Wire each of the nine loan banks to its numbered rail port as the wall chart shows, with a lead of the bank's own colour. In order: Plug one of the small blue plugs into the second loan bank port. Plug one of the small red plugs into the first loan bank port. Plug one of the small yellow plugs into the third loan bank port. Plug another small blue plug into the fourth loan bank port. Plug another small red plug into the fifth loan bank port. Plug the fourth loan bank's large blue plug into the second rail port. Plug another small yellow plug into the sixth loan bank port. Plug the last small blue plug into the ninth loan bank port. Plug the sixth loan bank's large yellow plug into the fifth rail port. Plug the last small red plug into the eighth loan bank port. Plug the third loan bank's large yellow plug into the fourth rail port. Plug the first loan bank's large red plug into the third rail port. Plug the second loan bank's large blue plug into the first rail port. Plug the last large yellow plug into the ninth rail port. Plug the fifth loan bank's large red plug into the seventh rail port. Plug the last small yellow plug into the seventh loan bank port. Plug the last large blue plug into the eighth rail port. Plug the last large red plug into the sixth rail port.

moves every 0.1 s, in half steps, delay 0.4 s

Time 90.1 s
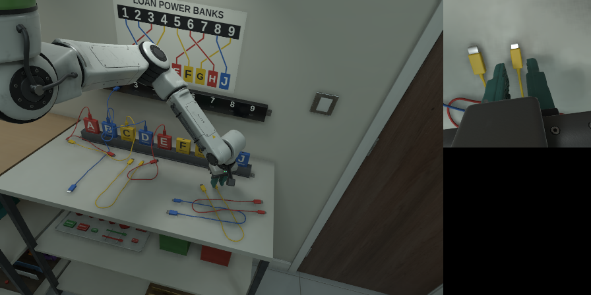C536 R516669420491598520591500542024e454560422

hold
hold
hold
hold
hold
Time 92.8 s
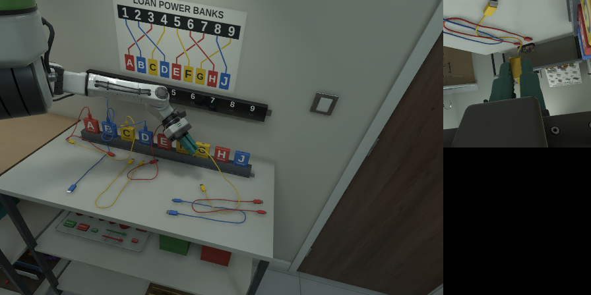C536 R491641434573558464544501590012e382576415

R459484518494442479500e444504432
R468488515497450484500e457470472
R473486512498454487500e471420524
R470484516499452489500e491396556
R467484519501448492500e504414554
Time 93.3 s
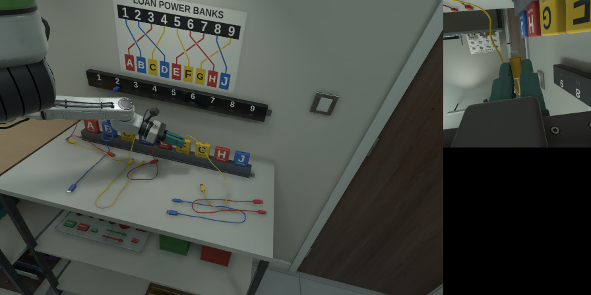C536 R479637440595532506490510599012e360588391

R465488525501444496500e511452537
R467486532502438501500e519480531
R471484539503430503500e532508531
R489490547504428508500
R513498550505430512500
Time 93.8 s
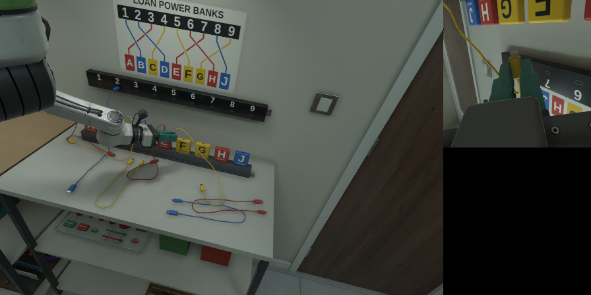C536 R471633445585523547449514585012e354571395

R536508547503432516500
R549514537503440516500
R557518518501464511500
R551518506501486504500
R529508501
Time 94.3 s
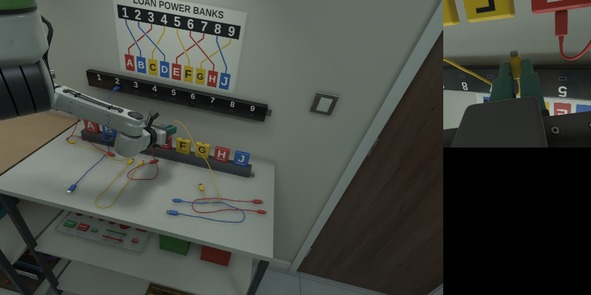C536 R469632456541525588409507541012e366575404

R512502502
R502498501
hold
hold
hold
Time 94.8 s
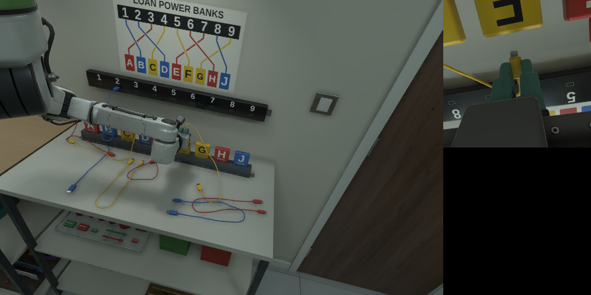C536 R479635459519526595402500519012e388591409

hold
hold
hold
R496512501
R493522502498500499500
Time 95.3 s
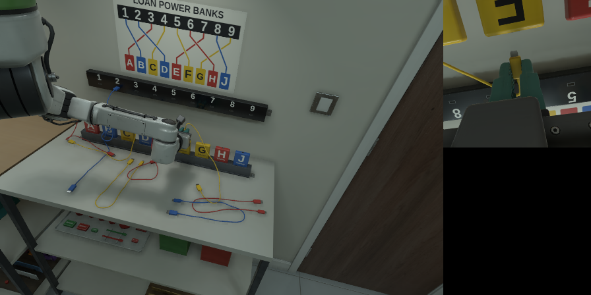C536 R479635459519526595402500520012e389591409

R493522502
R497516501
R500512500
R501512498
R501514498
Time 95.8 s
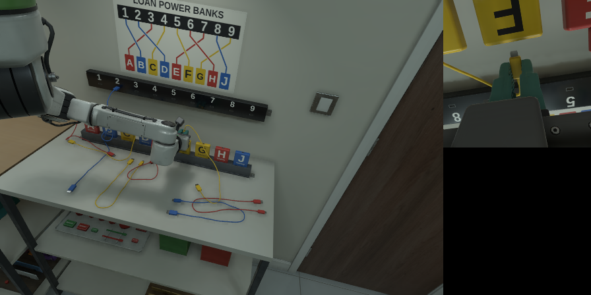C536 R479638459519526595402500520012e388592409

R500518500
R500522500
R501522498
R501516498
hold
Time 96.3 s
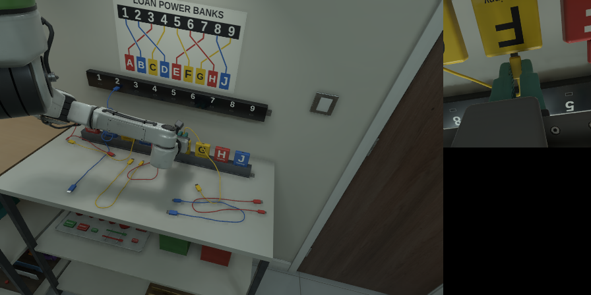C536 R478641459519525595402500519012e389593408

hold
R500508500
R500500500496502501512
R500498500
R501498498497500501500
hold
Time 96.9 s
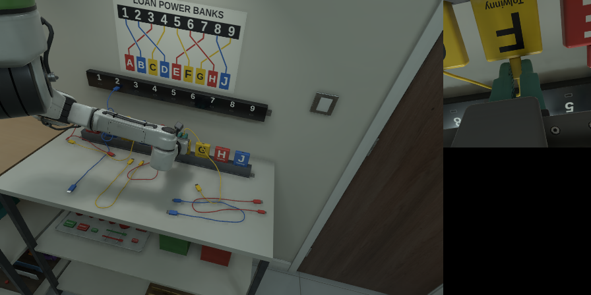C536 R478642459519524595402500519012e389594407

hold
hold
hold
hold
R495494477
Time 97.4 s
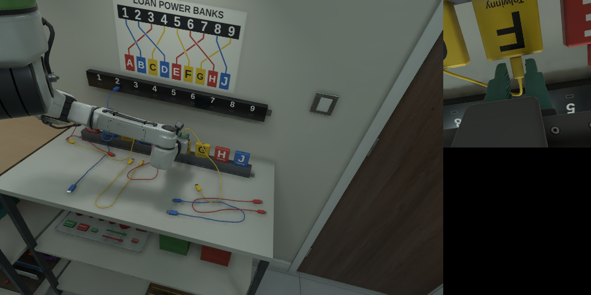C536 R478642459519526595402500520024e389593408

R490484451
R487474420
R484466405497500503500
R485466407486504523500
R489472421473508546500
R498486432465512556500
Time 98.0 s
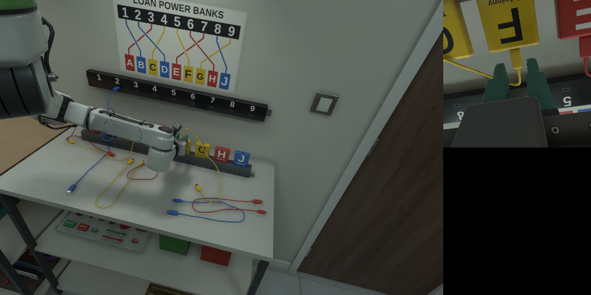C536 R477639452519526594402500520024e387593407

R508500435462516559500e547486532
R514510442463520558500e554492530
R517516445460524554500e556490528
R518520449458528552500e555488526
R519522452457530549500e552488523
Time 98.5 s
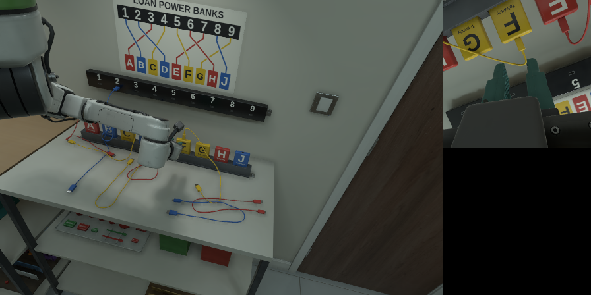C536 R474633431513549586408474529024e387589410

R521526454455534544500e554472528
R520526456453536542500e561442540
R520528456453538537500e565420546
R520530456452540533500e559432533
R520536456449542528500
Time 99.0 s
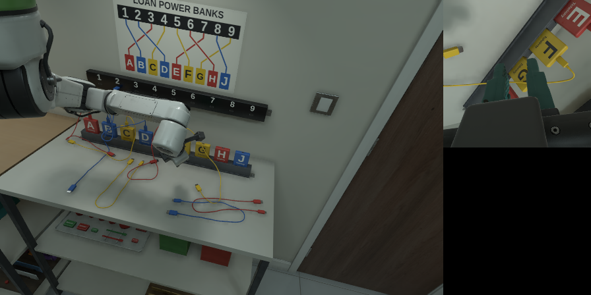C536 R478638416500579561439452563024e401587417

R520542456448542525500
R518552457450542520500
R512558462453538515500
R503562476468524509500
R499556489
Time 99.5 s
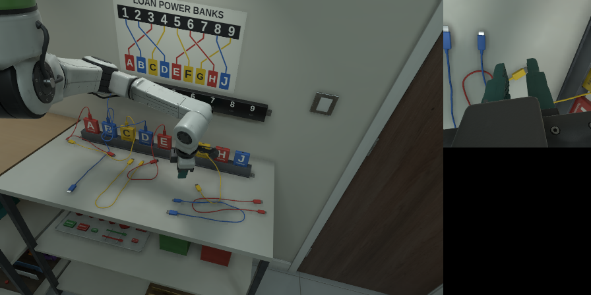C536 R483647405487596524482474595024e416573425

R497536495498502499500
hold
hold
hold
R494522500501500504500
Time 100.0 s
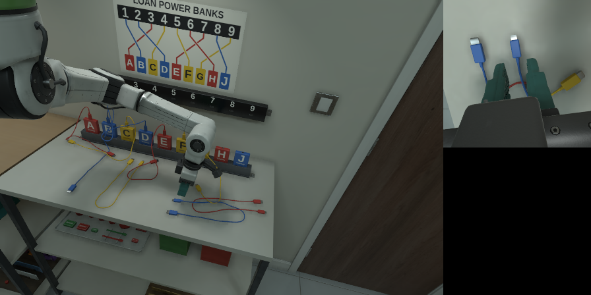C536 R485661398480598501505500600024e421580422

R489544501500500506500
R488552498
R489544501501500503500e504512495
R494528500e506502500
Re504500501
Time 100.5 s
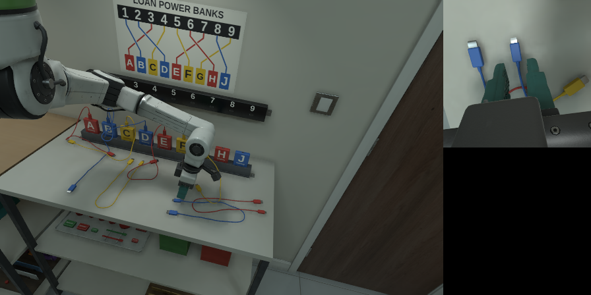C536 R484665398478598501505500600024e421582421

hold
R500498500500500500476
hold
hold
hold
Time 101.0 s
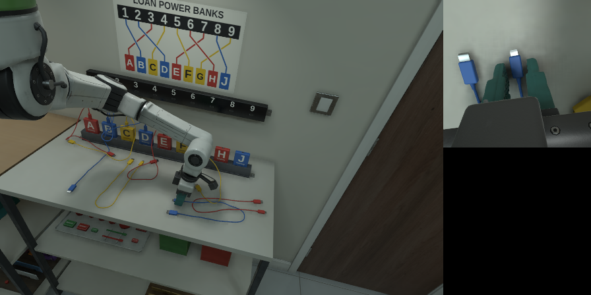C536 R482673398477597502505500600024e423585420

hold
hold
hold
hold
R502474501
R508446502501500496500
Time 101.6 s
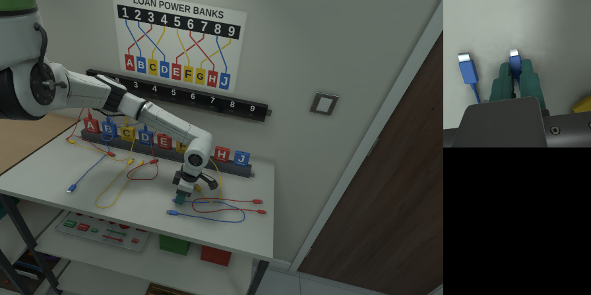C536 R482673398477597501505500600012e422585420

R529424513510498482500
R553416525520494469500
R574424532528488458500
R585440537530484451500
R586452540530480446500
R584458541528476444500
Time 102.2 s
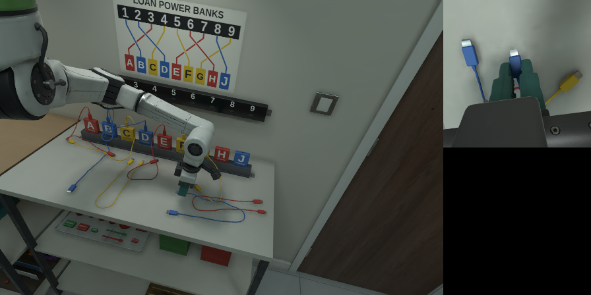C536 R487661400485599506504495600012e421580422

R582464540526472443500
R580466540524468445500
R578466539521464446500
R578466537519462445500e517566466
R576468537521458448500e532574460
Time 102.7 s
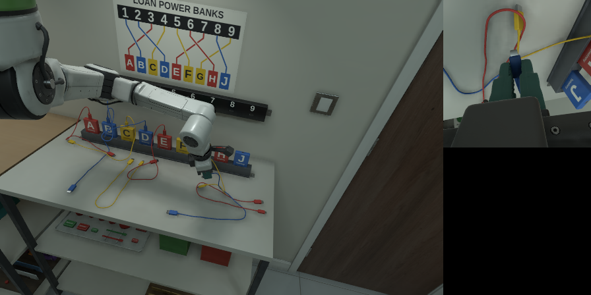C536 R508647410526591532478474594012e418577423

R574470538519456452500
R576470539519452454500
R577472541520450458500
R575476549522450463500
R565480558523450467500
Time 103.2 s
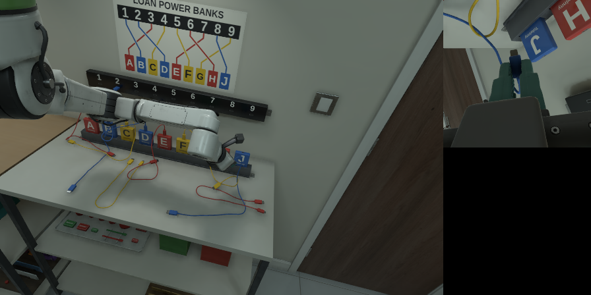C536 R529638420548564559436479574012e421592416

R535492574525452474500
R499508584524456483500
R471520571516472490500
R461526542
R471520518502496501500
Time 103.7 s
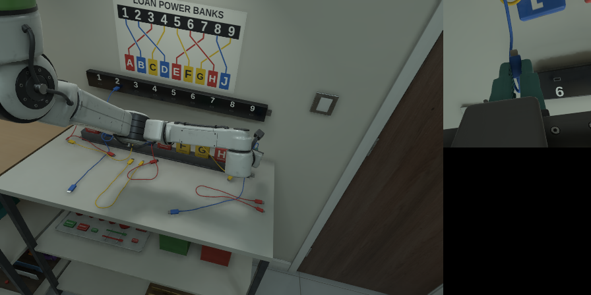C536 R548631433533536587407497536012e444603405

R487508507
hold
hold
hold
hold
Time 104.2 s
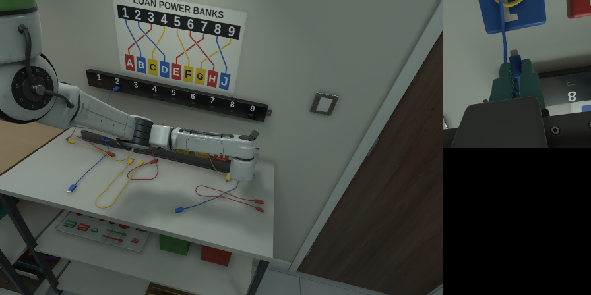C536 R542635446519526595402500520012e448605402

hold
hold
hold
hold
R494510500496500501500
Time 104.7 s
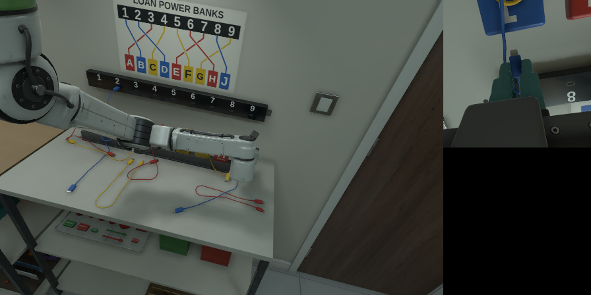C536 R542635446519526595402500519012e448605402

R489520501491500501500
R491520501
R497516501
R500514500
R501512498
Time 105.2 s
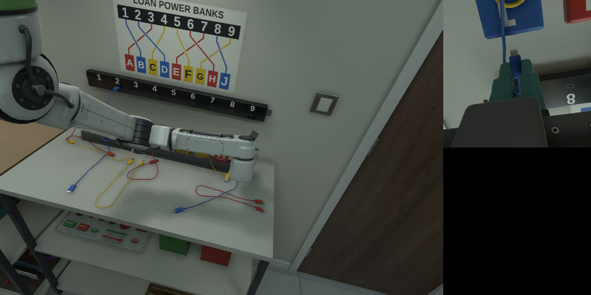C536 R541637446518528594402500519012e448605401

R501512498
R500516500
R500520500
R501522498
hold
